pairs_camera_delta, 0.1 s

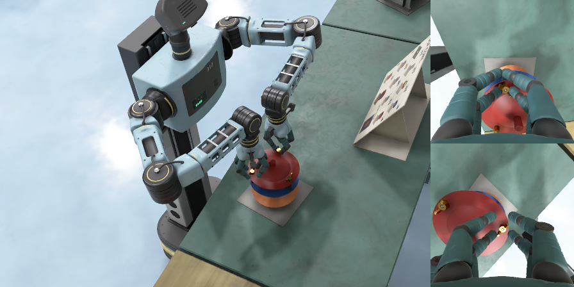R 119 87 1659, 13 70 70, -99 15 3, 18, tips 19 -17 131, 19 17 131, -19 17 131, -19 -18 131. L 218 4 1744, 16 62 76, 76 42 -50, 0, tips 18 6 130, 19 -7 130, -19 -7 130, -19 19 132. Base. Camera 2292, -13 -66 -74

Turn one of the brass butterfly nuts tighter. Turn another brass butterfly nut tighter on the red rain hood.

R: position x=+9 y=-6 z=+0 rotation rx=-7.8 ry=-21.6 rz=-27.0 grip=-1 thumb thumb_x=+0 thumb_y=+0 thumb_z=+0 index index_x=+0 index_y=+0 index_z=+0 middle middle_x=+0 middle_y=+0 middle_z=+0 ring ring_x=+0 ring_y=-1 ring_z=+0 | L: position x=+0 y=+0 z=+0 rotation rx=+0.1 ry=+0.1 rz=+0.1 thumb thumb_x=+0 thumb_y=-2 thumb_z=-1 index index_x=+0 index_y=+4 index_z=-1 middle middle_x=+0 middle_y=+2 middle_z=-1 ring ring_x=+0 ring_y=-9 ring_z=-3 | base forward=+0 left=+0 turn_left=+0.0
